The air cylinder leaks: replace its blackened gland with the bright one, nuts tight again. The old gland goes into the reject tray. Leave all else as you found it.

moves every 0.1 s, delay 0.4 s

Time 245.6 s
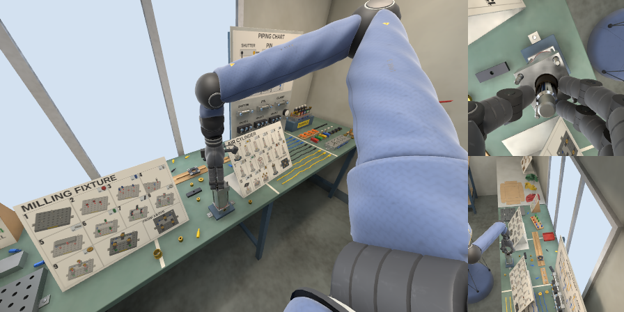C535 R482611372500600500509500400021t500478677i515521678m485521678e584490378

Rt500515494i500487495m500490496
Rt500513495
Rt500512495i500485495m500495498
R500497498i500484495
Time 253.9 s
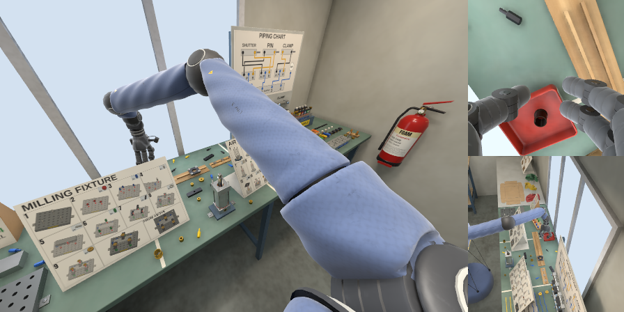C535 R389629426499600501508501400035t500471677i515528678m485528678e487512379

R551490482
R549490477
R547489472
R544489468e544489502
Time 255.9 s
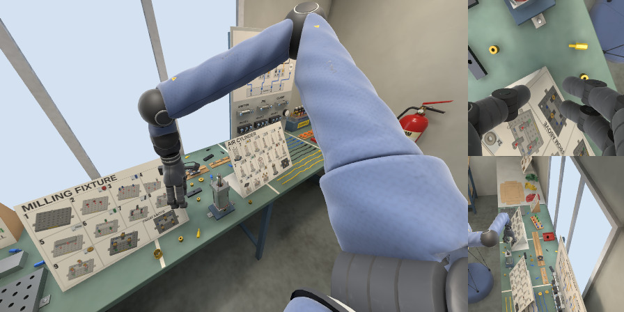C535 R446620352500600500508500400035t500471677i515528678m485528678e540491385

R474521458e452516496
R478524463
R484521474
R492517486
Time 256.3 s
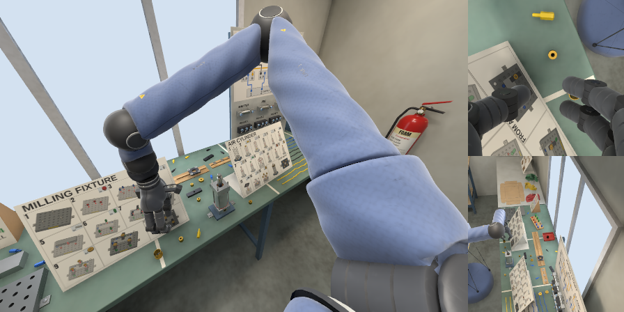C535 R434627333500600500508500400035t500471677i515528678m485528678e518494382

R497508495
R500502498
hold
hold
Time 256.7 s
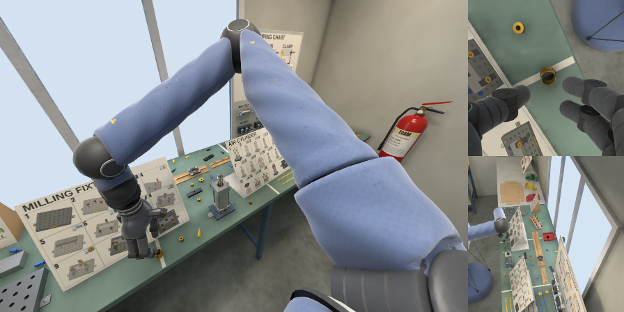C535 R428637322501600500508500400035t500471677i515528678m485528678e503500381

hold
hold
R499499499
R498499499
R498499499
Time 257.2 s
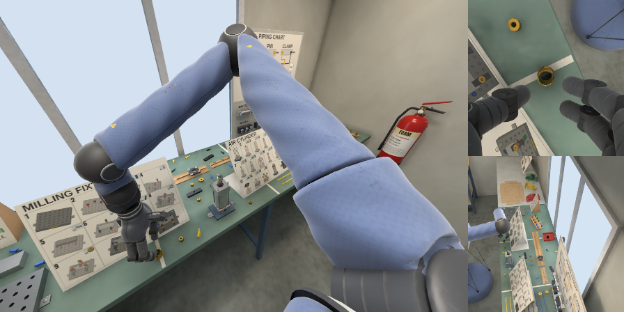C535 R428637322500600500508500400035t500471677i515528678m485528678e503501381

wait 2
R500507499
R499516499
R499523499e491516503
R500525499
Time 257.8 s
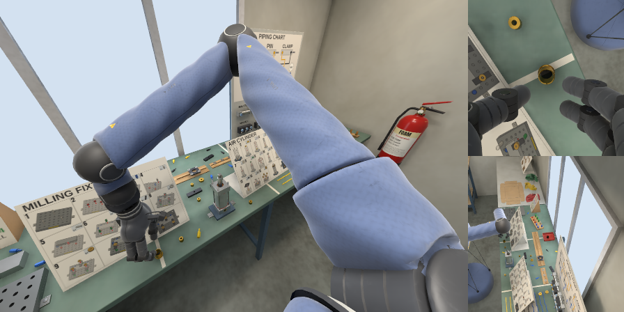C535 R427637322500600500508500400035t500471677i515528678m485528678e502501381

R500522498
R500516498
R500508498
hold
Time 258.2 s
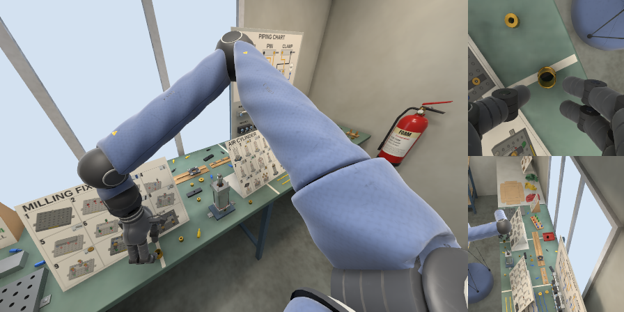C535 R427645322500600500508499400035t500471677i515528678m485528678e499507383

hold
Rt500505500i500496500m500496500
Rt500512500i500488500m500488500
Rt500504499i500497499m500497499
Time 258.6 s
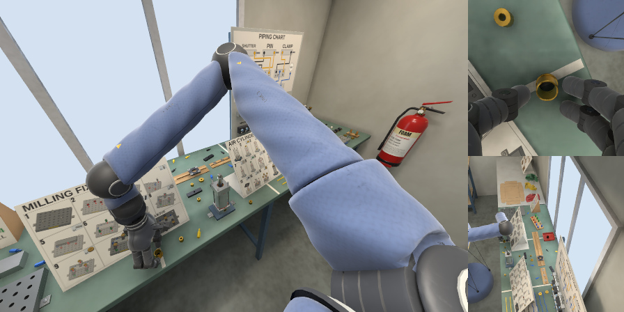C535 R427651322500600500508500400035t500471677i515528678m485528678e497511383

Rt500503500i500498500m500498500
Rt500502499i500498499m500498499
Rt500509498i500493499m500493499
Rt500514495i500489497m500489497
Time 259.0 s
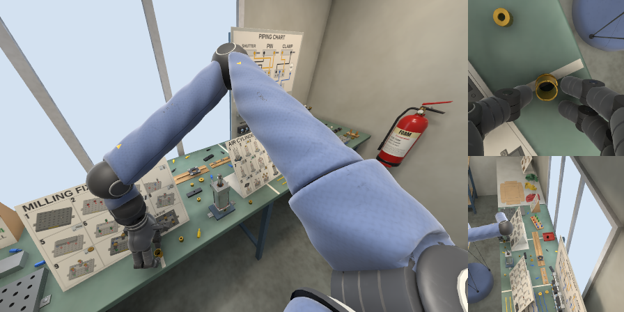C535 R427651322500600500508500400021t500478677i515521678m485521678e497511383

Rt500515494i500487496m500489496
Ri500486495
Rt500512496i500484495m500496499
R499498499t500511496
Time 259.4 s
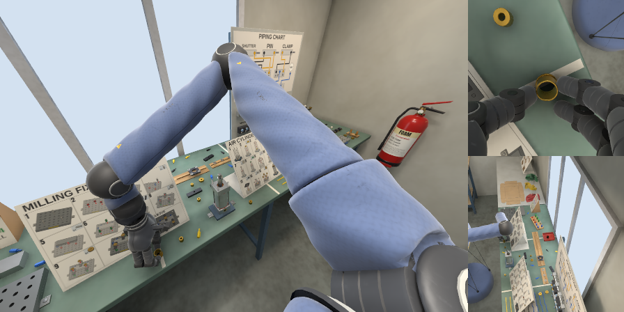C535 R427651322500600500508500400016t500481676i515521678m485517677e497511383

R499492499
R500483499t500511496i500482494m500498500
R503469501
R507460505e523471496
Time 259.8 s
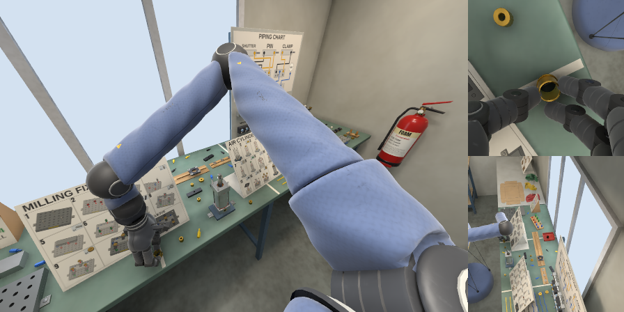C535 R427651322500600500508500400009t500484675i515522679m485508674e497511383

R514457512
R521458518
R526461523
R528462525e553477500
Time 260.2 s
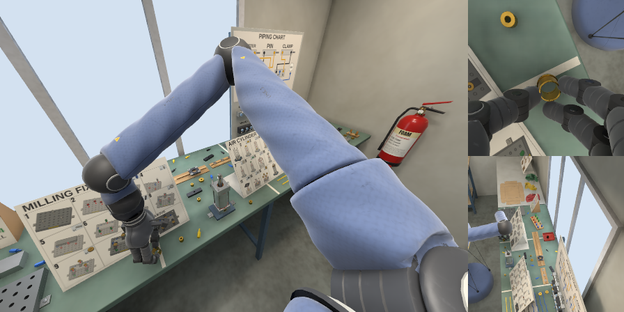C535 R428642322500600500508500400008t500484675i515522679m485507674e504502382

R529462525e553477497
R529462524501499499500e553480496
R529463525e553483495
R529463525e553485493
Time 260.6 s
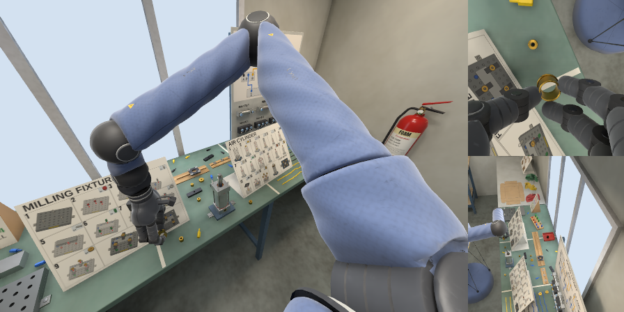C535 R437625331499600500508500400008t500484676i515522679m485506674e524491383

R529463526e553486492
R530464526e551489491
R531468528e550493491
R533474531e549497491
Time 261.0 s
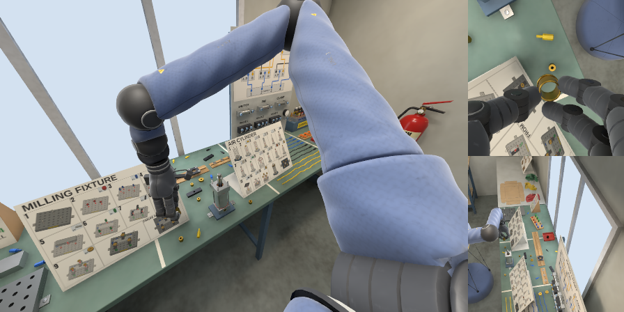C535 R450609342499600500509500400008t500484676i515522679m485506674e547483380

R535482534i500481493e548503493
R536488535e545498489
R534494533e538493485
R529498528e531497488
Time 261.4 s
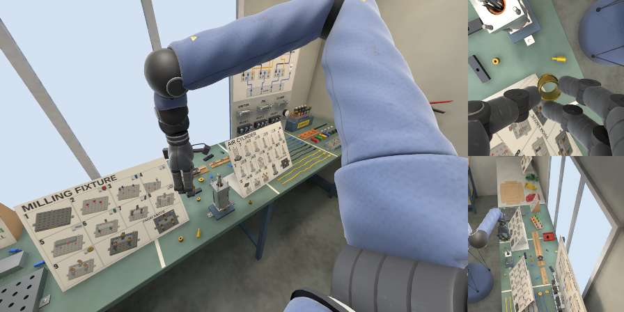C535 R463595354499600500509500400008t500484676i515522679m485506674e569479376

R519503518e519504496
R509506509
R502505502
hold
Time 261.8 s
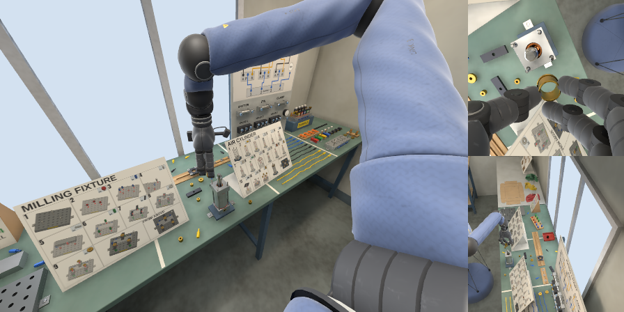C535 R478591369499600499509500400008t500484676i515522679m485506674e586478370

hold
hold
Rt500510497
hold
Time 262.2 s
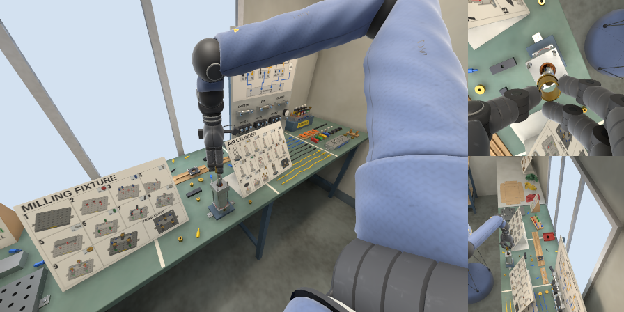C535 R482593373500600500509500400008t500484676i515522679m485506674e587479370

R499501499498500499500
R498505500495500498500t500509496i500484494m500501500
R498510500493500497500t500508497i500485495m500503501
R498513501494500497500t500506497i500486495m500504501
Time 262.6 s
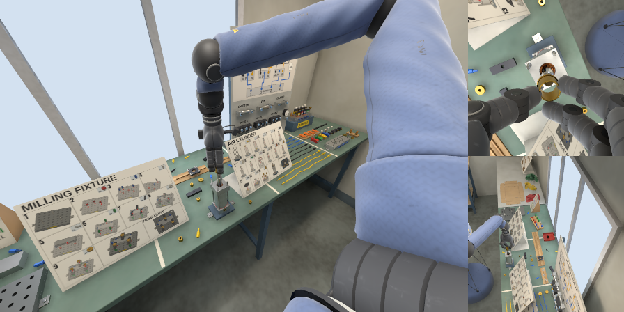C535 R482593373500600500509500400008t500483676i515522679m485506674e587479371

R499516499t500506498
R500518499i500485495
R500519498500500500500t500510496i500483493m500498499e498510507
R500519498t500512495i500482493m500497499
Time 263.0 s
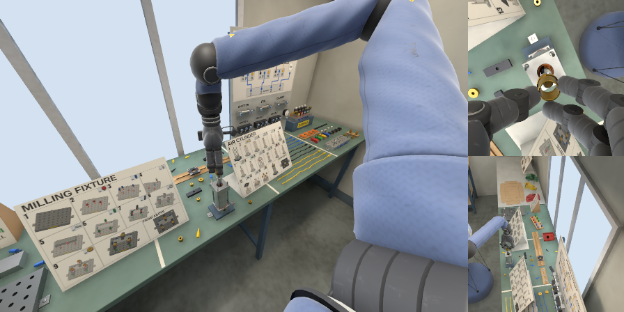C535 R481596373503600493509493401009t500483676i515522679m485508674e584482374

R499516498t500513495m500496499
R499512499i500482493
R500508499
R500505498t500511496i500483494
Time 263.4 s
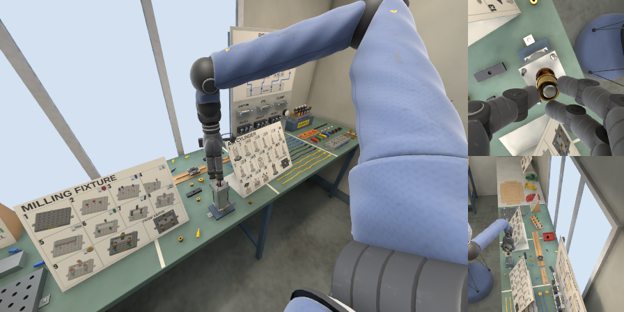C535 R481604373504599491509491401010t500482677i515521678m485509675e582486377

R500503498i500484494m500501500
R499502499t500510497m500502501
R499501499t500509497i500485495
Rm500502501
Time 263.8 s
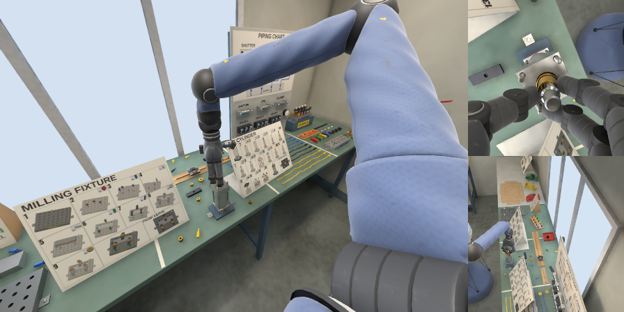C535 R481610373504599491509491401008t500483676i515521678m485506674e581488378

Rt500508497i500486495m500502501
Rt500506497i500487495m500503501
Rt500506498
R500500498t500503499i500493498m500501500
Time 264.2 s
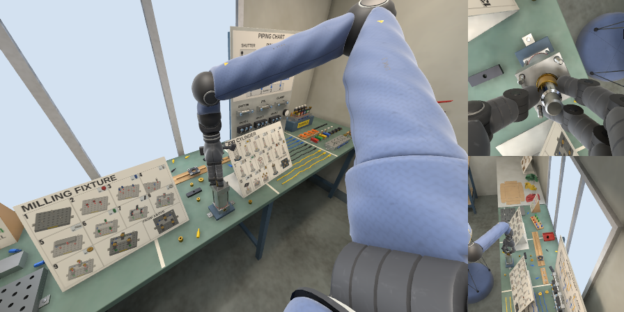C535 R481611373504600491509491401010t500482677i515521678m485508675e581489379

Rt500501500i500500501m500498499
Rt500499500i500502500m500500499
Rt500497500i500502500m500502500
R499499499t500496500i500503499m500504500
R499497499t500491500i500506499m500510501
R500494499t500491500i500505499m500511502
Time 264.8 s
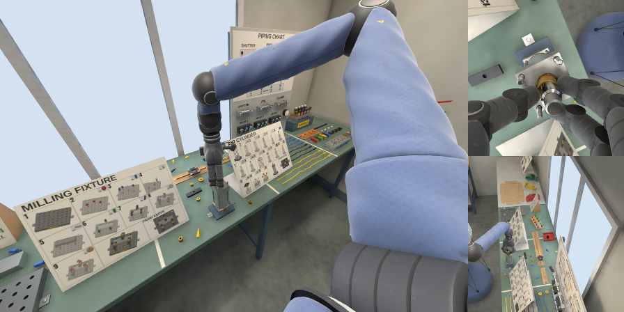C535 R481611373504600491509491401012t500482677i515523679m485509675e581489379

R500491498t500494500i500501500m500510503
R500484498503500501500t500499500i500497500m500507502e507491493
R500475497507500503500t500501500
R500468497508500504500
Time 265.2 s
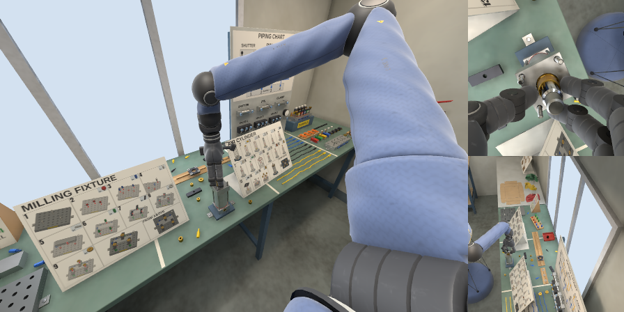C535 R481611373504600491509491401024t500476677i515527678m485516675e581488378

R500466498t500501500
R499474499
hold
R499497499
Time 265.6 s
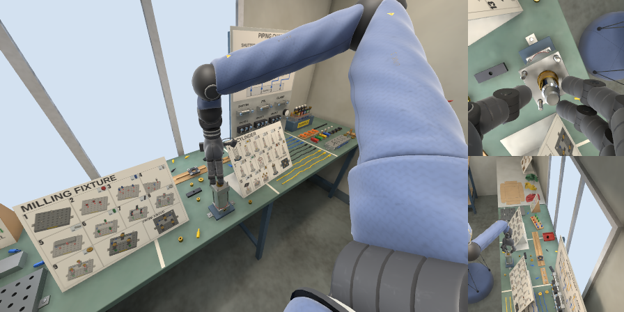C535 R482603373501600497509497400030t500473676i515526678m485524678e586483374

hold
R500498498501500500500
hold
hold
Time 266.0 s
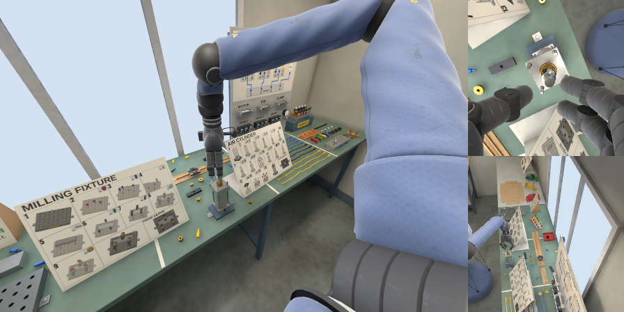C535 R481595373500600499509499400029t500473676i515525678m485524678e587481372

R495499506500499500500t500491500i500508500m500509500e496499501
R489499515500496500500t500483500i500517500m500518500e490499503
R481499528500493500500t500482500i500518500m500519500e482501506
R474500538500491500500e475502508
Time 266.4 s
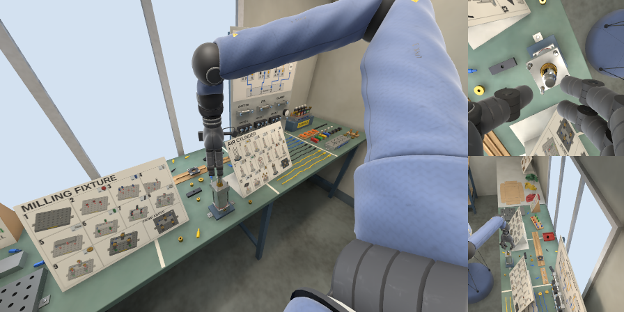C535 R481595373500600500509500400029t500474676i515525678m485524678e587481372

R470505544500490500500e469504511
R469511544501489500500e466507513
R471519542501490500500e466511514
R473527539501491501500e467516515
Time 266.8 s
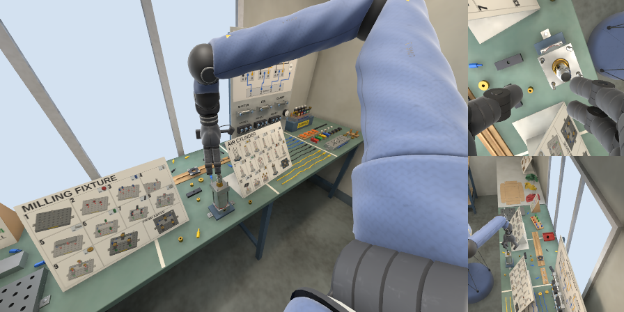C535 R476595382500600499516499401062t500457677i515541678m485541678e579480374

R474532536501491501500
R474535535502491501500
R474536535502492501500
R474536534501492501500e470537520
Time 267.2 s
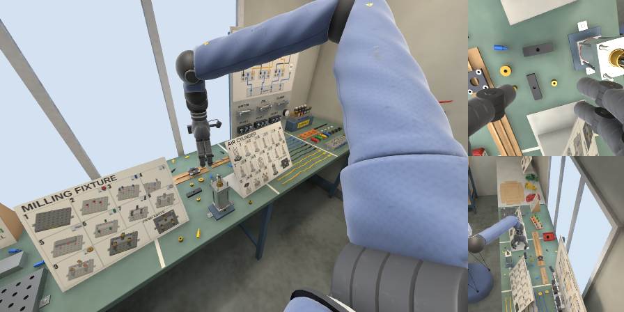C535 R464601401501600498531498405068t500454676i515544678m485545678e564483379

R474536534501492501500e470539519
R475536534501492501500
R475534534502492501500e467536514
R476532531502492500500e470541514
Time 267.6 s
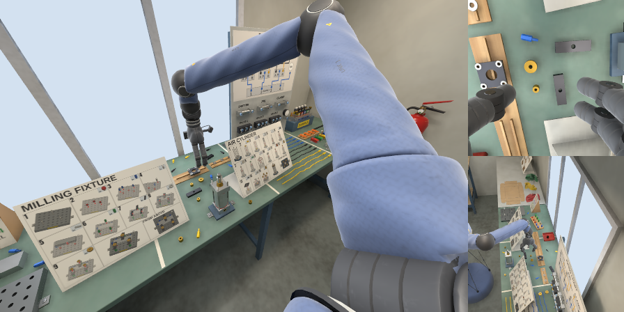C535 R453616416501600499542499409068t500454676i515544678m485545678e550494386

R482526524501494500500e476531509
R488517515501497501500e483519505
R494506506502499501500
hold
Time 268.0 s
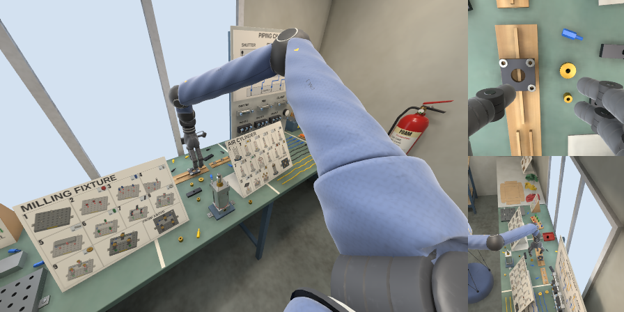C535 R443631431501600499553499415068t500454676i515544678m485545678e536509392

hold
hold
R499499499
R499503500
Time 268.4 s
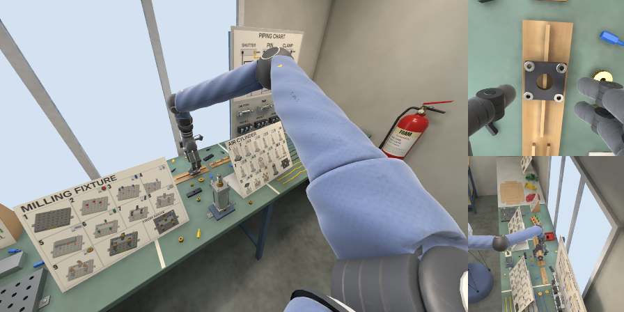C535 R439638437500600500557499418068t500454676i515544678m485545678e532513392

R499510500500499500500
R500518499
R500523499
R500523499
